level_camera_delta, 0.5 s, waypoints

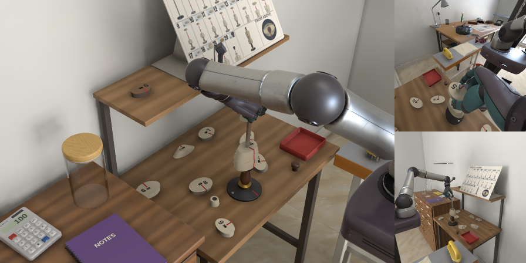R 144 774 1128, 12 86 50, 97 0 -23, 27, tips 15 18 124, 15 75 125, 6 45 63, -10 43 56, -22 42 51. Base. Camera 1070, 0 60 80, 100 0 0

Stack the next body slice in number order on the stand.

R500595500500500500485t501512498i501488498m500500500r500499500l501499500 B500500500
